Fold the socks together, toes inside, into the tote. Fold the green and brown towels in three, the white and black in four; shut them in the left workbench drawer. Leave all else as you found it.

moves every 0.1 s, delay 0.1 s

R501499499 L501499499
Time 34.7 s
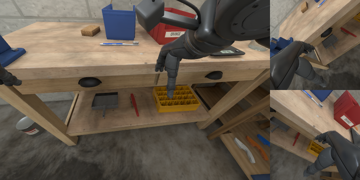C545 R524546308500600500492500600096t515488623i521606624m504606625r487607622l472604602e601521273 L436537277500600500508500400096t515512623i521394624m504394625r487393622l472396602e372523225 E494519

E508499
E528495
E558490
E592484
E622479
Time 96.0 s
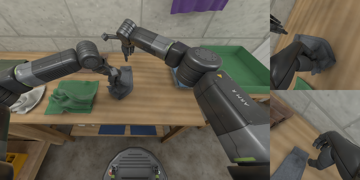C554 R487597386500600500494500600041t515519625i521575625m504574625r487574621l473577609e547551308 L473604333485597481441476423000t515458625i522447627m502452624r488453622l473451609e394560291 E500546

L512503514495494504500
L511504513495495504500e522496514
L511505513495495503500
L509507513496495503500
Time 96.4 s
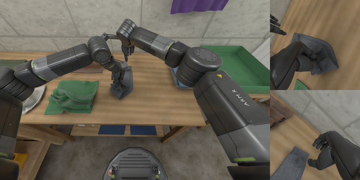C554 R487597386500600500494500600041t515519625i521575625m504574625r487574621l473577609e547551308 L477606338482595473448467421000t515457625i522447627m502452624r488453622l473451609e403559297 E500546

L509509512496495502500
L508511511496496502500
L508511511497496502500
L506509509498496502500
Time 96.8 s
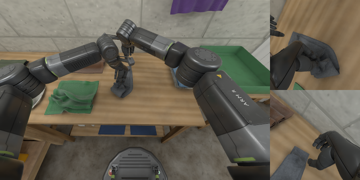C554 R487597386500600500494500600041t515519625i521575625m504574625r487574621l473577609e547551308 L480609343482592466454461420000t515457625i522447627m502452624r488453622l473451609e410560301 E500546

L504506506498497502500
L502503503
hold
L501499499501500500500
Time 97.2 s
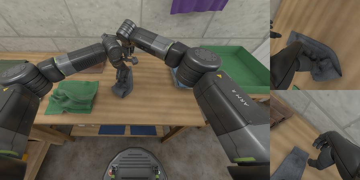C554 R487597386500600500494500600041t515519625i521575625m504574625r487574621l473577609e547551308 L482613345481590462458457420000t515457625i522447627m502452624r488453622l473451609e414561302 E500546

hold
hold
hold
L501499500t505463480i496523489m503506496r500498500l499498500
L501499501t502485492i498507496m502496499r500493501l498492501
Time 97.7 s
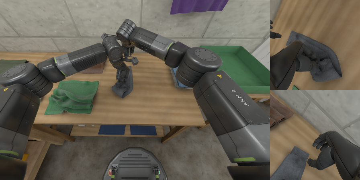C554 R487597386500600500494500600041t515519625i521575625m504574625r487574621l473577609e547551308 L482613346481591463458458419000t515457625i522447627m502452624r488453622l473451609e414561302 E500546

L502499502t500512499i499489499m500486500r499479501l499481501
L502499502t499523500i499483499m500482501r499477500l500479500
L502499502t499526500i498482498m500483500r500482500
L502499501t499516500i499488499m501487500r501492499l501492499
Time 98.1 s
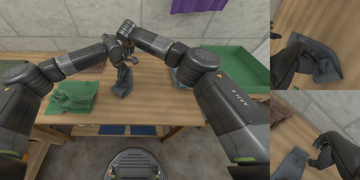C554 R487597386500600500494500600041t515519625i521575625m504574625r487574621l473577609e547551308 L482613346481591463458458419010t516464624i522438626m503440625r487436622l471435610e415561303 E500546

L502499501t500504500i499497500m500493500l501496499
L502499502m500497501
L502499502
L502499502l500499500
